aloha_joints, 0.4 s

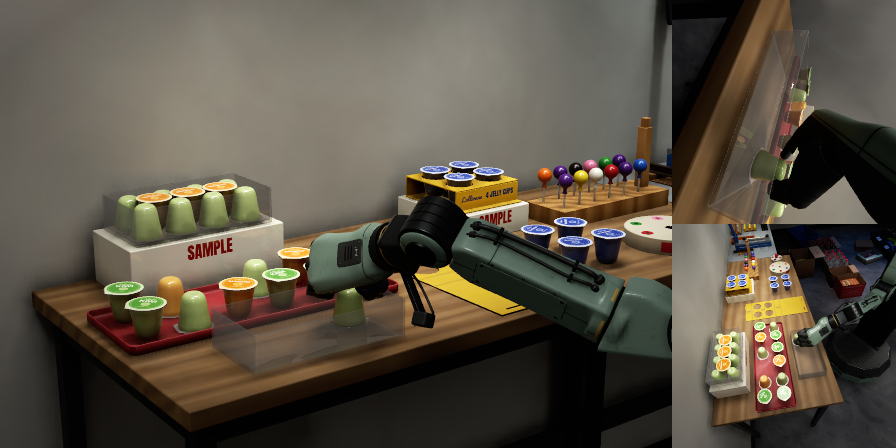R joints -6 7 102 -35 -56 -31, 681 -77 52, 30 -77 -56, 93 37 -1, 24, tips 19 25 149, 20 84 151, 8 53 78, -14 51 69. Torso joints 624. Camera 9 1258 588, 44 -85 -28, -89 -46 -1
[-0.106, 0.127, 1.781, -0.614, -0.972, -0.538, 0.21, 0.019, 0.025, 0.149, 0.020, 0.084, 0.151, 0.008, 0.053, 0.078, -0.014, 0.051, 0.069, 0.624]

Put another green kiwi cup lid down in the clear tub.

[-0.108, 0.131, 1.803, -0.601, -0.997, -0.553, 0.21, 0.019, 0.027, 0.149, 0.019, 0.086, 0.150, 0.008, 0.052, 0.088, -0.014, 0.049, 0.079, 0.625]
